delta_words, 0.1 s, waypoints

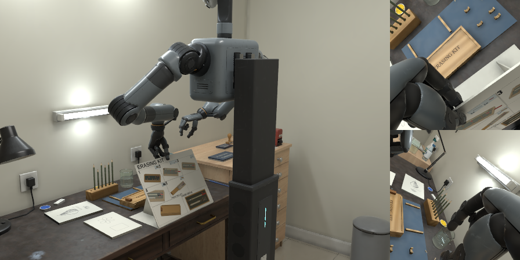R -52 409 2035, -34 93 -13, -86 -37 -36, 17, tips 17 23 123, 26 70 125, 6 44 75, -13 41 66. L -133 459 1711, 46 80 -38, 62 -60 -51, 0, tips 17 -36 123, 24 -52 125, 6 -52 124, -14 -42 57. Base. Camera 696, 0 19 98, 100 0 0

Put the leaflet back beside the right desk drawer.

R right 0 tipaway 0 open 1t501500501i500502500m500500499r500500500 L down 1 tipaway 0 close 1t500499499i500499500m500500500r500501501 B500500501
